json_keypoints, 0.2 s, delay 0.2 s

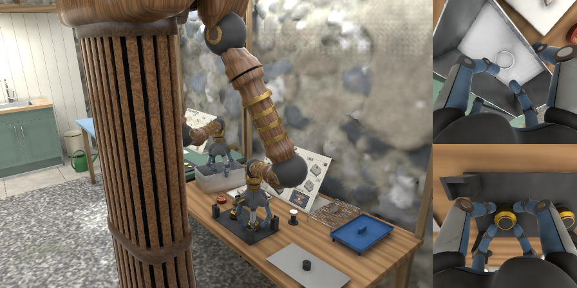R 361 -104 35, 0 1 -100, 77 64 0, 60, tips 0 -40 179, 40 0 179, 0 40 179, -39 0 179. L 575 360 99, 0 -1 -100, -29 -96 1, 152, tips 0 85 179, 28 0 168, 0 -87 179, -28 0 168. Base. Camera -583 -957 862, 62 72 -32, 75 -66 -4
{"right": {"points": [361.5, -104.6, 154.8, 330.3, -129.2, 34.7, 391.9, -78.3, 34.8], "thumb": [0.0, -39.9, 178.9], "index": [39.7, -0.4, 179.2], "middle": [0.3, 39.6, 179.1], "ring": [-39.5, -0.1, 178.9]}, "left": {"points": [574.7, 361.1, 218.6, 549.9, 277.9, 99.1, 599.8, 443.0, 98.2], "thumb": [0.0, 84.9, 179.0], "index": [28.1, -0.4, 168.3], "middle": [-0.1, -87.1, 179.4], "ring": [-27.5, -0.3, 168.0]}, "base": [0.0, 0.0, 0.000]}

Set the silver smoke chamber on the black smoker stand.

{"right": {"points": [361.8, -104.2, 158.0, 330.6, -128.8, 37.9, 392.2, -78.0, 38.1], "thumb": [0.0, -40.1, 178.2], "index": [39.5, -0.4, 179.2], "middle": [0.3, 39.5, 179.1], "ring": [-40.0, -0.1, 178.2]}, "left": {"points": [574.7, 361.6, 221.6, 552.1, 285.6, 101.9, 597.6, 436.3, 101.2], "thumb": [0.0, 38.3, 171.2], "index": [30.0, -0.4, 170.7], "middle": [-0.1, -22.1, 163.9], "ring": [-29.4, -0.3, 170.5]}}
